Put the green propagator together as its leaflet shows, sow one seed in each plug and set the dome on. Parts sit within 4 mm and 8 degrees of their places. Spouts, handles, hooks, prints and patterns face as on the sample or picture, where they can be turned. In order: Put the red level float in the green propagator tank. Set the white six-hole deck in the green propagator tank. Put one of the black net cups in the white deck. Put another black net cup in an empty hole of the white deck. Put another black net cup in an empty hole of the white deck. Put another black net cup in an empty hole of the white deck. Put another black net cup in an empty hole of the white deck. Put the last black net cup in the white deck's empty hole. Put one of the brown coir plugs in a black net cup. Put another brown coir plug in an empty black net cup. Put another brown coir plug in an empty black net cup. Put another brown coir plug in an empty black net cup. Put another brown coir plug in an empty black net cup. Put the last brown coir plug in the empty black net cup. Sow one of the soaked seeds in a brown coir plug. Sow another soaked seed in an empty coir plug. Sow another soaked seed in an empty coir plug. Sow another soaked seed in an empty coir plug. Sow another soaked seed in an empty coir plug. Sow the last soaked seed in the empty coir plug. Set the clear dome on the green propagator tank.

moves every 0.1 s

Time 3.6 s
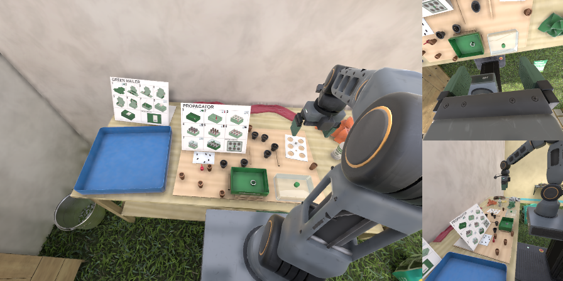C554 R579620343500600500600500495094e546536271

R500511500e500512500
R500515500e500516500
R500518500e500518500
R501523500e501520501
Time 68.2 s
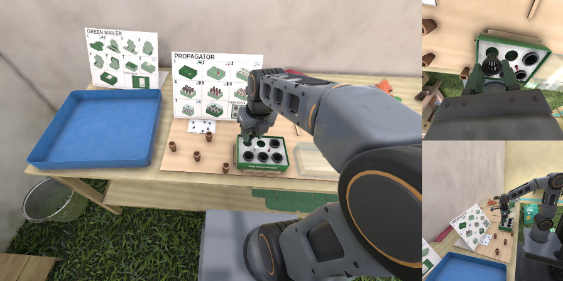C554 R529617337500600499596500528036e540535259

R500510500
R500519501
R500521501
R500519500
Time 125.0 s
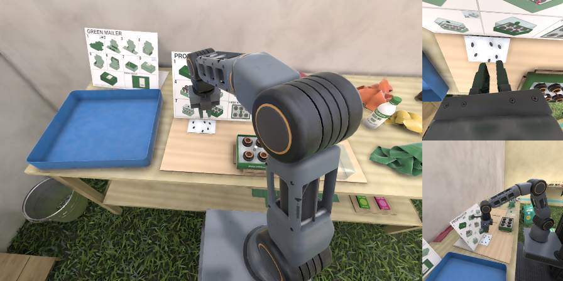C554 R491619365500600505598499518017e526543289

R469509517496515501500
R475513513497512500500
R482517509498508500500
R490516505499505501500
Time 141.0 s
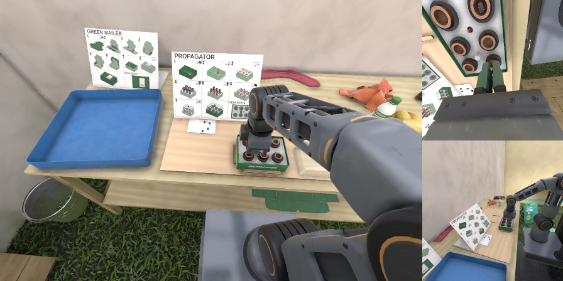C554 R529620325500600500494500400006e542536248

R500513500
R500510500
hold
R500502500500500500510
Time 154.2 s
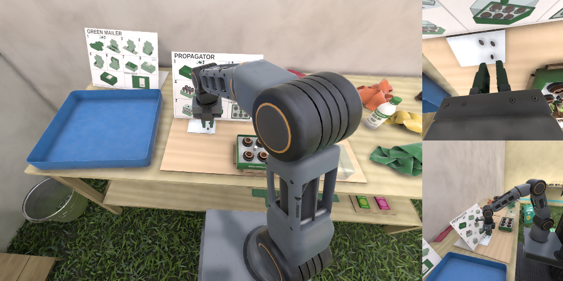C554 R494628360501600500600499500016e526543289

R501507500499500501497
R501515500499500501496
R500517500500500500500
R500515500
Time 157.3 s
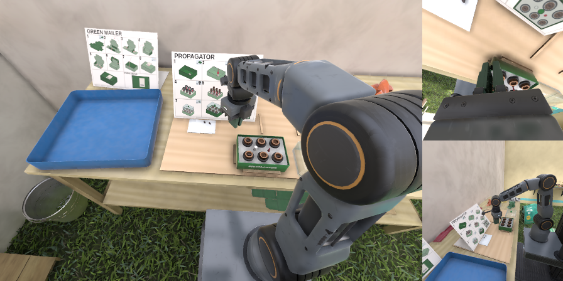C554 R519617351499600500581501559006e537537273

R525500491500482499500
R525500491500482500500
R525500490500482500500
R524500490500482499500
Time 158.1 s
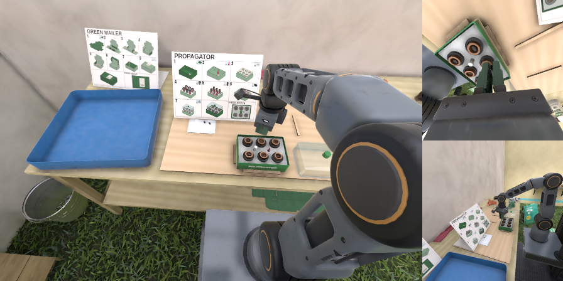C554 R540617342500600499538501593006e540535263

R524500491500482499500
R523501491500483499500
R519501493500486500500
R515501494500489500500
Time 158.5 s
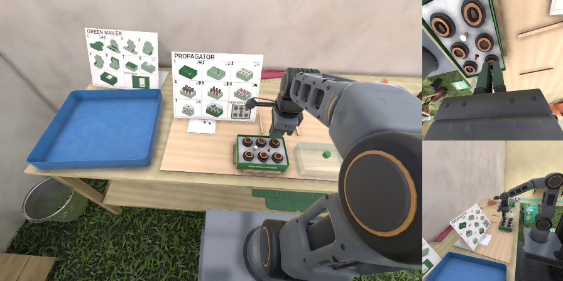C554 R550617339500600500514500599006e540535260

R510503496500492500500
R506505498500496500500
hold
hold
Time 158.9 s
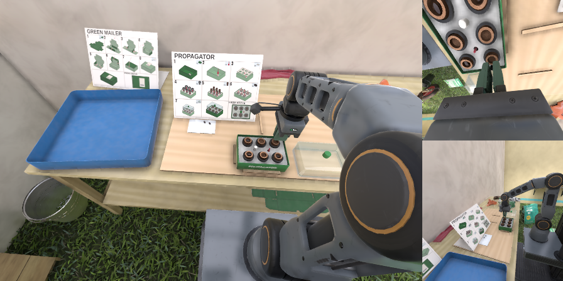C554 R553619337500600500506500600006e541535260

R500500500
hold
hold
R500507500
R500514500
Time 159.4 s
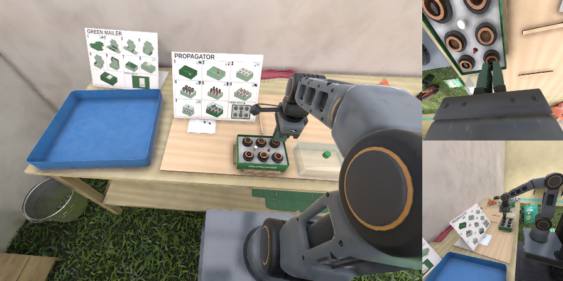C554 R553621337500600500506500600006e541535261

R500514500
R499509500
R500505500
R500502500500499500510
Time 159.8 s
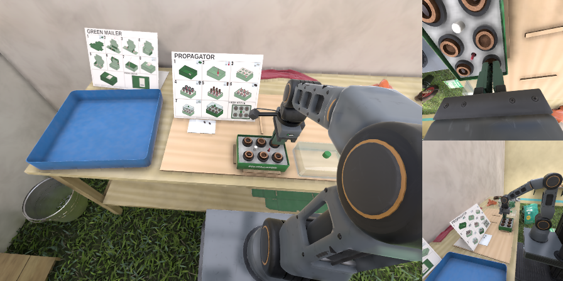C554 R553625337500600500506500600006e541535263

hold
hold
hold
hold
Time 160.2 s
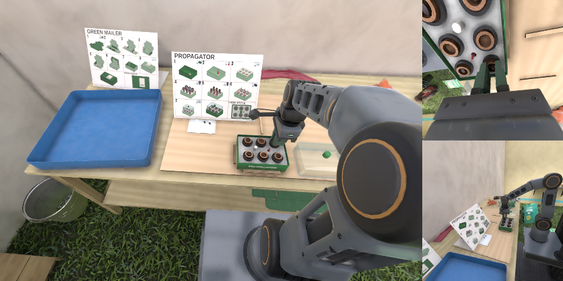C554 R553625337500600500506500600016e541535263

hold
R500499500
R500494500
R499489500500501500500
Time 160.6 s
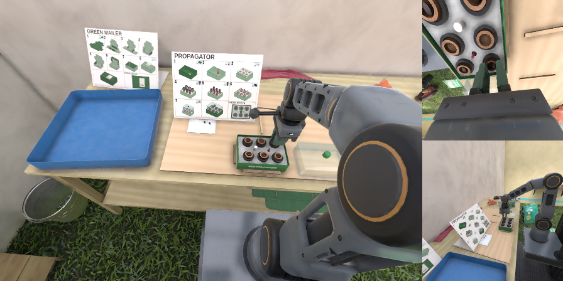C554 R553623337500600500506500600016e541535262

R492487504500504500500
R483487509500508500500
R473491514500513500500
R467495517500516500500
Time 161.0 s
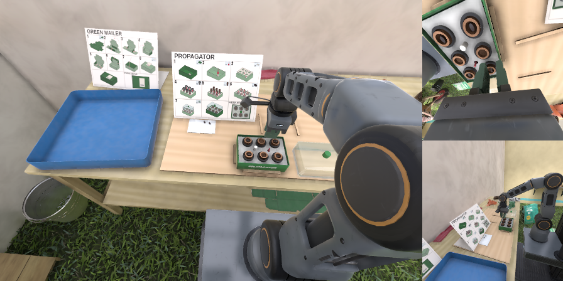C554 R546619341500600500518500598016e540535263

R464498519500517500500
R463499519500517500500
R462500519500518500500
R462500519500518500500
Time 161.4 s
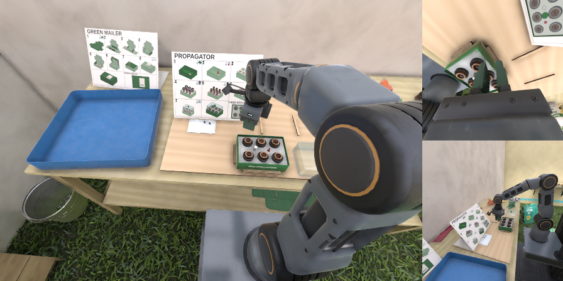C554 R530618349501600499543500590016e539536271

R463500519500518501500
R464500519501517501500
R463502520501517500500
R463503520500518500500
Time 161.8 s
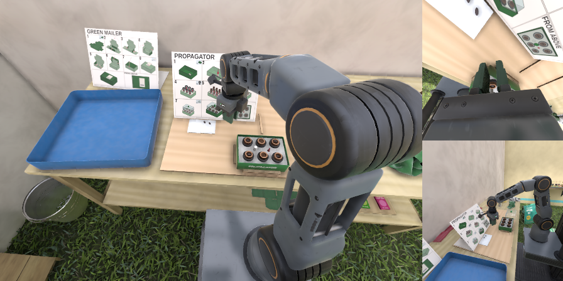C554 R511618359501600500567500574016e534539280

R465506518500517501500
R468510516500515501500
R474515514500512501500
R482519510501509500500
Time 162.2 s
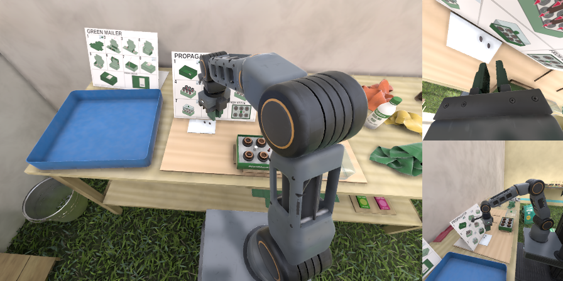C554 R499624365500600499581500558016e528543290

R491517505501505500500
R496512502
R499506500
hold
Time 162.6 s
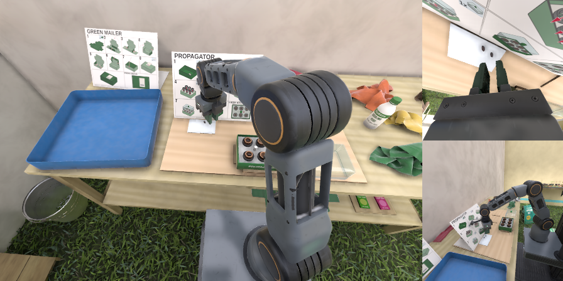C554 R497628366501600500583500556016e526545293

hold
R501500500
hold
hold
hold
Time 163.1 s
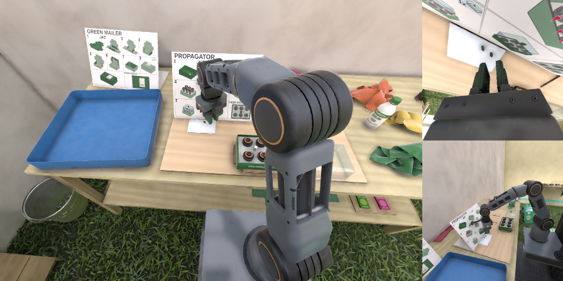C554 R497628366500600500583500556016e526545293

R500507500500500500497
R500515501
R500517501
R500515500
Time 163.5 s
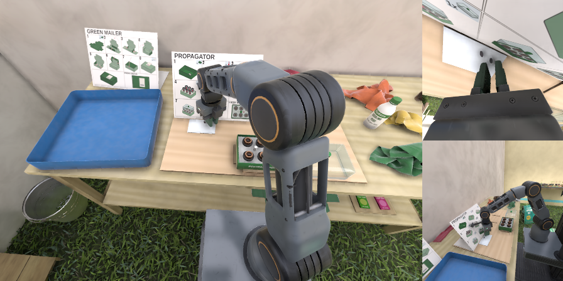C554 R497633366500600500583500556013e525546295

R500512499500499500500
R500509500
hold
hold
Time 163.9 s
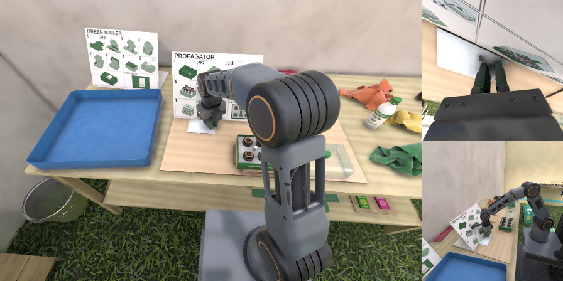C554 R497637366501600500582500557013e525547296

R500500500500500500497
R500500500
hold
R500499500500500500496
hold
R500500500500500500497
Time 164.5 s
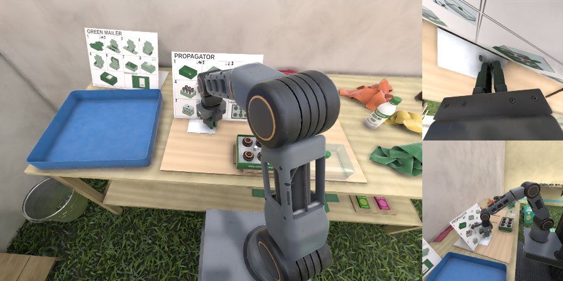C554 R497637366501600500582500557009e525547296

hold
hold
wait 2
R500495500500500500508
R501489500
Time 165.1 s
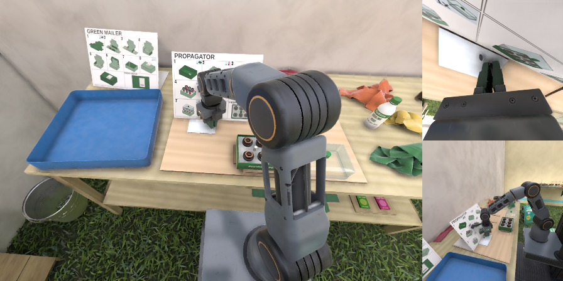C554 R497636366501600500582500557006e525547296

R502479498
R505471496500498500500
R513466488500492500500
R522467479500487500500
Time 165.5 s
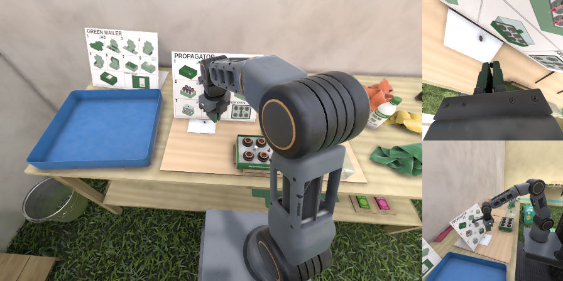C554 R501623362500600500577500563006e528543290

R528476473500484500500
R530486472499482500500
R531494471499482500500
R531498471500482500500
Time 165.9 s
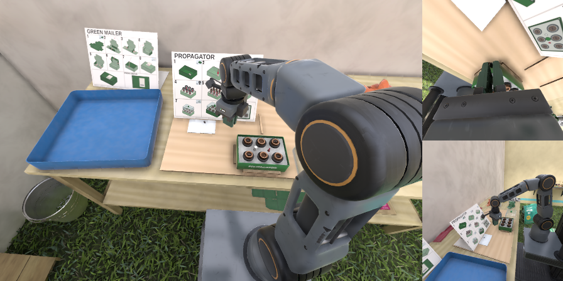C554 R514617350500600500558500581006e535537275

R531500471500482499500
R531500471499482499500
R532500471499482500500
R531501471500482500500
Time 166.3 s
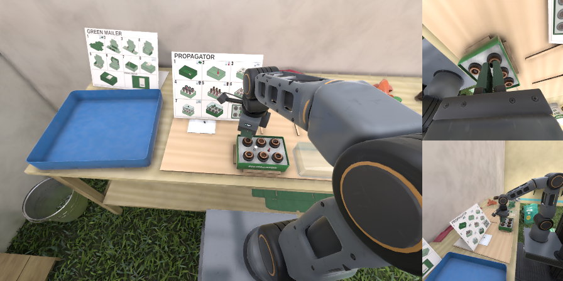C554 R528617337499600500534500594006e540535261

R530501471500483499500
R528501473500484499500
R524501478499486500500
R520502483499488500500
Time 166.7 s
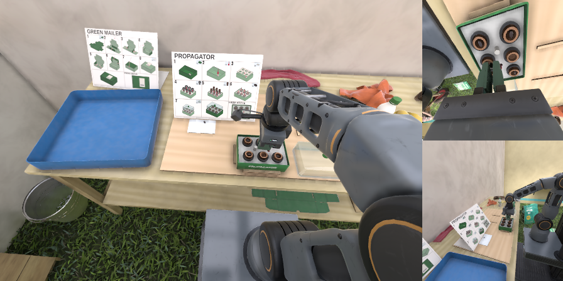C554 R538617328499600500514500599006e540536249

R513504489500492499500
R507505493500496499500
hold
R501501500
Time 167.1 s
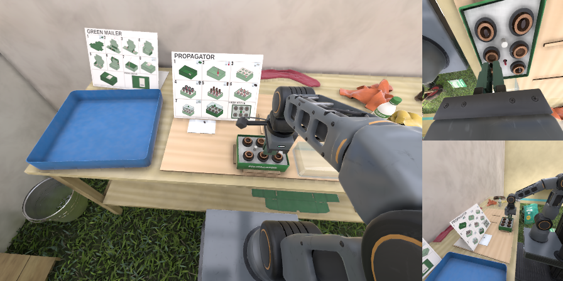C554 R542619324500600500506500600006e540536246

hold
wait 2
R500507500
R500513500
R501513500
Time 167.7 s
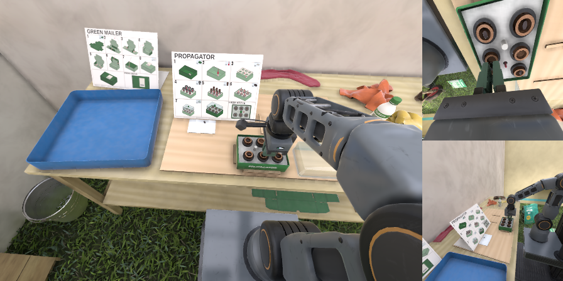C554 R542622324500600500506500600006e540536247

R501510500
R500505500
R500501500500500500510
R500500500
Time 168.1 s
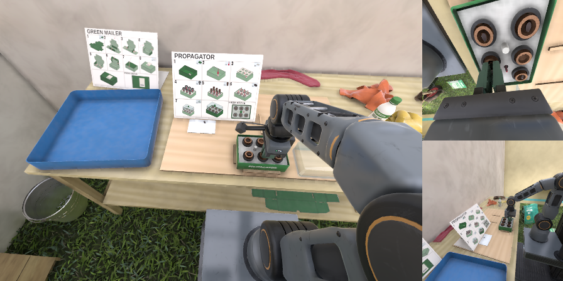C554 R542624324500600500506500600006e540536248

hold
hold
hold
hold
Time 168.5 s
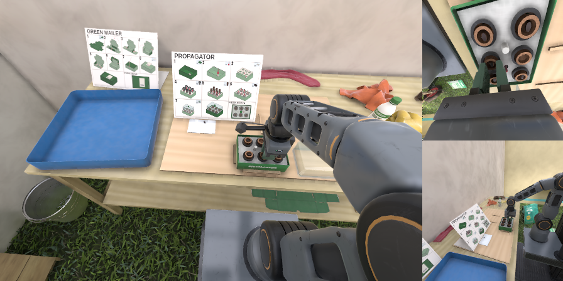C554 R542625324500600500506500600016e540536249

R500499500
R500495500
R499490501
R493487506500504500500
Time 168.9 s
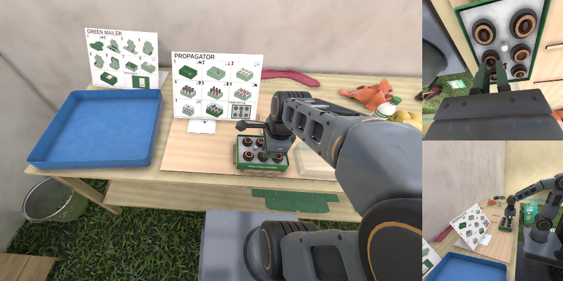C554 R542622324500600500506500600016e540536248

R486487512500508500500
R479490519500512500500
R473495524500516500500
R470498527500517500500
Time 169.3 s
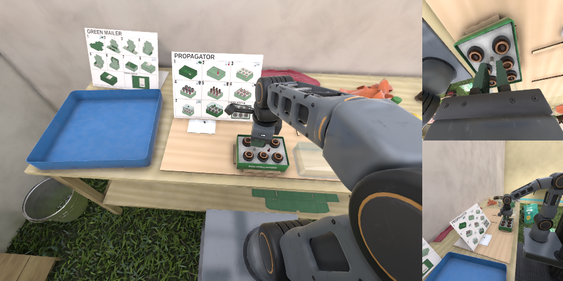C554 R532618333501600499527500596016e541535254

R470499527500517501500
R470500527501517501500
R470500527501518500500
R470500527500518500500
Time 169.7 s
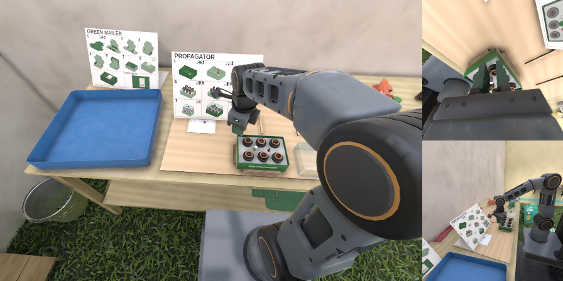C554 R519618345501600500551500586016e538536267

R470500527500517501500
R470500526500517501500
R470500526501517500500
R470502527501517500500
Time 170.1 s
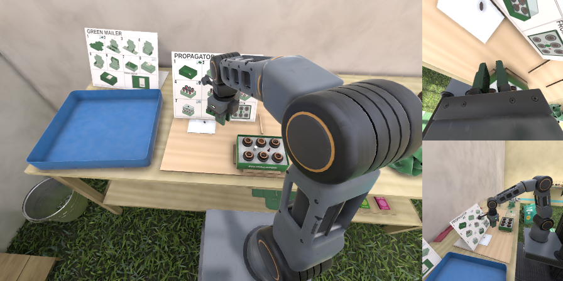C554 R505618357501600500571500570016e533539280

R470503527500517500500
R472506526500517501500
R474510523501515501500
R479515518501512500500
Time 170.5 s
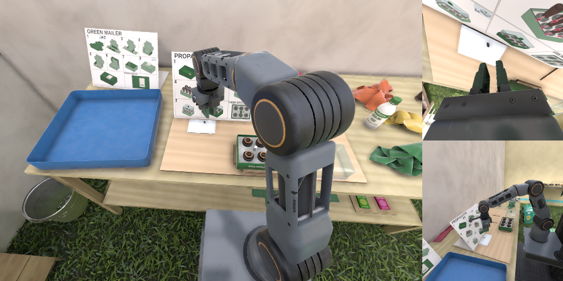C554 R495621366500600500585500553016e526544292

R486518513500508500500
R493517507500504501500
R497513503
hold
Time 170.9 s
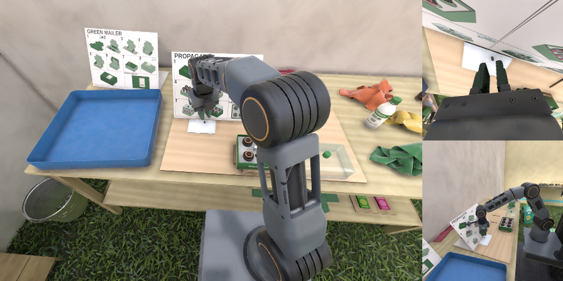C554 R490628370500600499589500546016e523548297

R501502500500500500500
hold
R500500500
hold
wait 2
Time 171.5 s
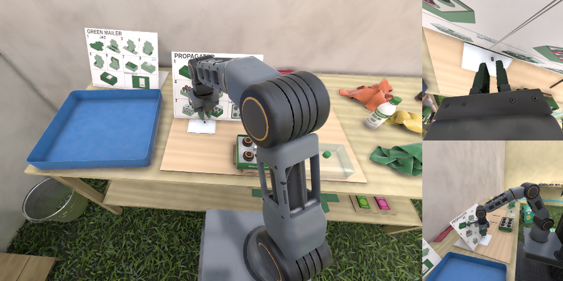C554 R490628370500600500589500546016e523548297

R500507500500500500497
R500515500500500500496
R500517500
R500515500
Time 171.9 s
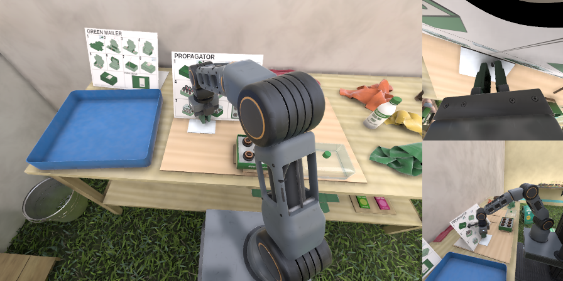C554 R490633370500600499589500546013e522549299

R500512500
R500508500500499500500
R500507500
R500506500499500500497
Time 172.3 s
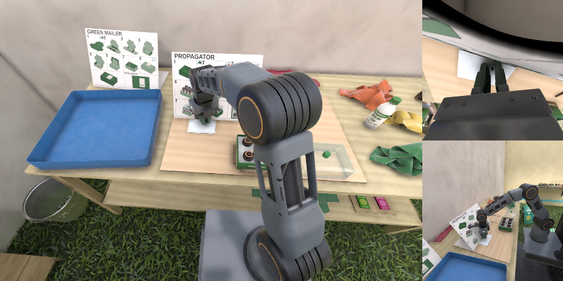C554 R490636370500600500588500547009e522550300

hold
R500501500500500500497
hold
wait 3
R501500500500500500508
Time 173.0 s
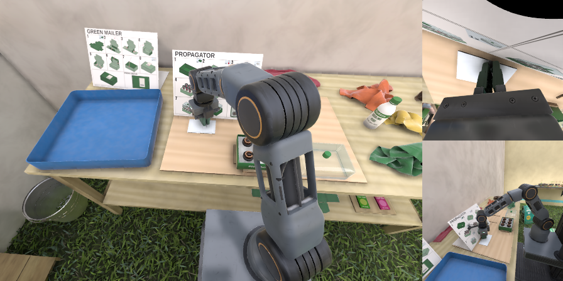C554 R490637370500600500588500547006e522550300

hold
R500500500
hold
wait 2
R500495500
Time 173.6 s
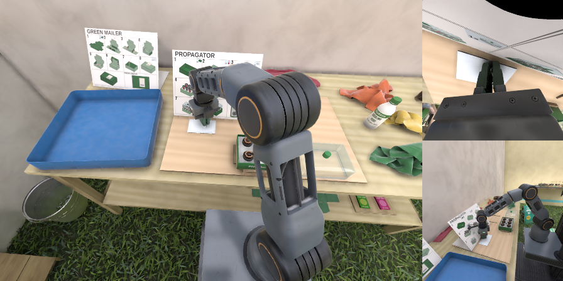C554 R490637370500600500588500547006e522550300

R500489500
R502479499500499500500
R505472497500497500500
R514467491500492500500
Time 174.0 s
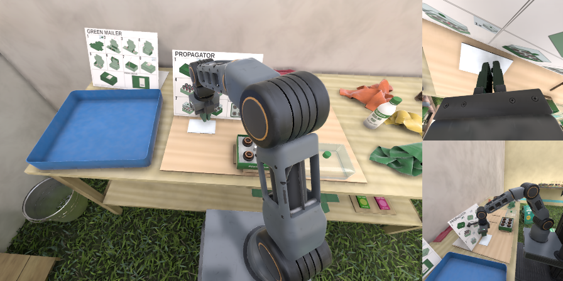C554 R491629369500600500587500549006e523548297

R522468486500487500500
R527476482500484500500
R529486481499483500500
R530493481499483499500
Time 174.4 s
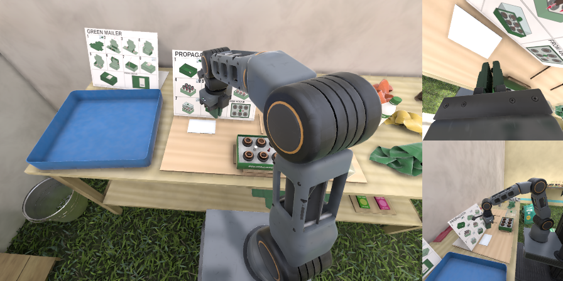C554 R502618362500600500574500567006e530541286

R530497481500482499500
R530499481500482500500
R530499481500483500500
R529500481500483499500
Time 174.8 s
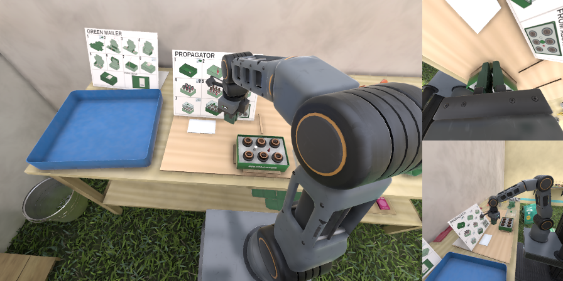C554 R515617354500600500554500584006e535538277

R529500481500482499500
R530500481499482500500
R530500481499483500500
R528501482500483500500
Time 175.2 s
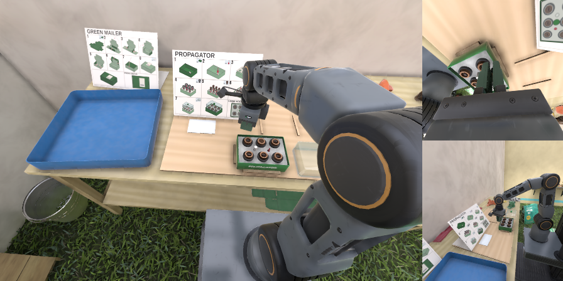C554 R528617346500600500530500595006e539536267

R526501483500484499500
R522501485500487499500
R518501488500489500500
R512503493500493500500
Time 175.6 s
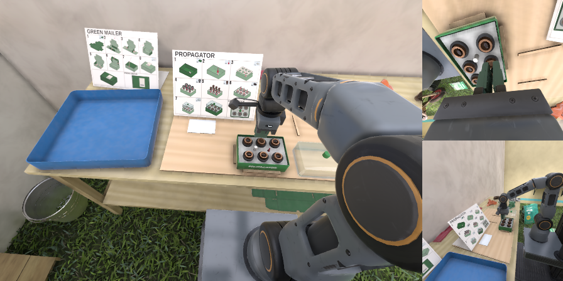C554 R537618340500600500512500599006e540535260

R506505497500496499500
R502504499
R501501499
hold
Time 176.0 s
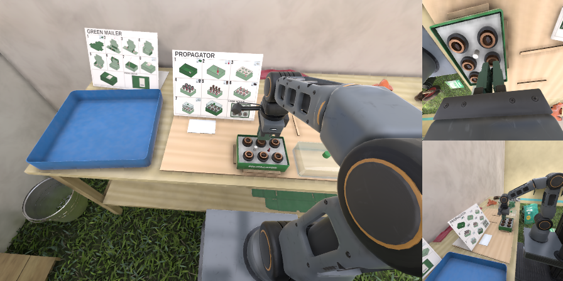C554 R540619338500600500506500600006e540535260

hold
hold
R500507500
R500514500
R500514500
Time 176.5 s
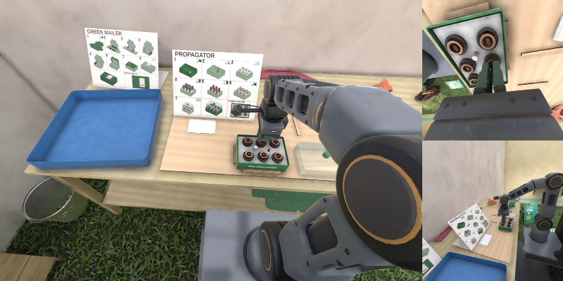C554 R540622338500600500506500600006e540535261

R500509500
R500505500
R500502500499500501510
hold
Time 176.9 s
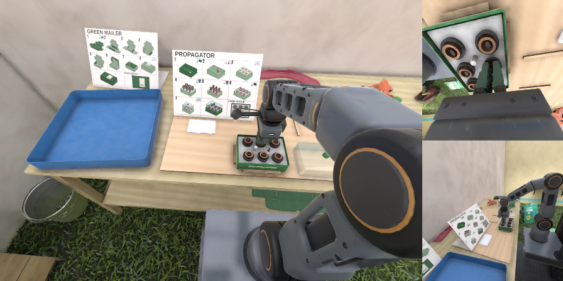C554 R540625338500600500506500600006e540535263

R500499500500500500500
hold
R500500500
hold
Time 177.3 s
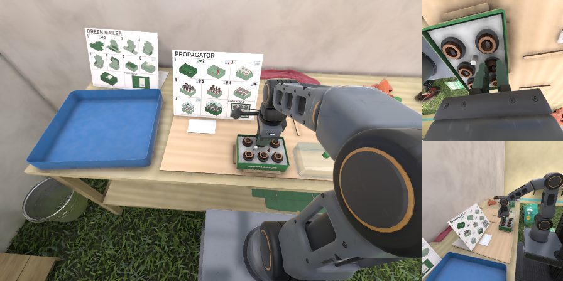C554 R540625338500600500506500600016e540535263

R500499500
R500495500
R500489500
R499483500
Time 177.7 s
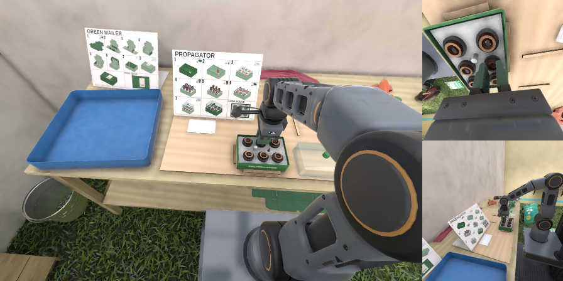C554 R540622338500600500506501600016e540535261

R497480501500500500514
R494481501
R490484501
R490491500
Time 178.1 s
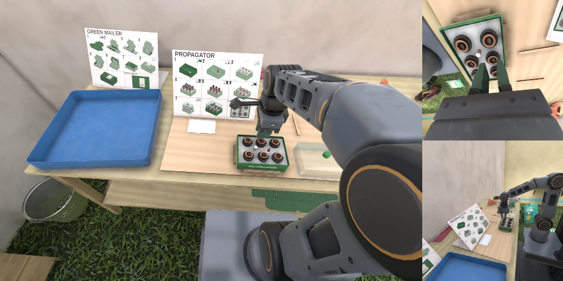C554 R537614338500600500506500600023e540535259

R491497500
R495499501
hold
hold
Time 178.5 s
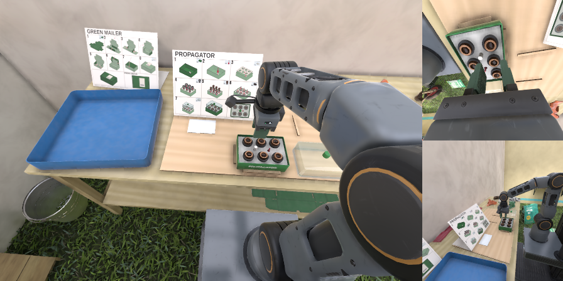C554 R535613339500600500506500600030e540535259

hold
hold
R502500500500506500506
R505500499500512500500
R506500499500516500500
